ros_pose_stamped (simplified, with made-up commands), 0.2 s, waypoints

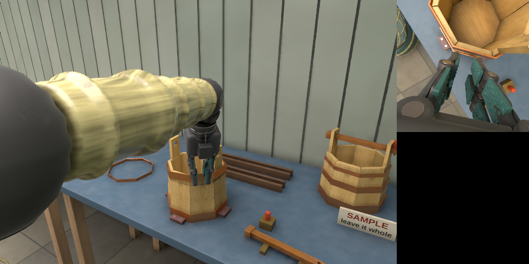R 663 -362 177, 9 23 -97, 90 -43 -1, 21. Camera 273 -903 563, 54 75 -37, 80 -59 -3
pose: {position: {x: 0.6628, y: -0.3621, z: 0.1771}, orientation: {x: -0.839, y: -0.530, z: -0.102, w: 0.072}}
gripper: {position: 0.0211}

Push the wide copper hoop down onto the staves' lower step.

pose: {position: {x: 0.6657, y: -0.3549, z: 0.1711}, orientation: {x: -0.839, y: -0.529, z: -0.102, w: 0.071}}
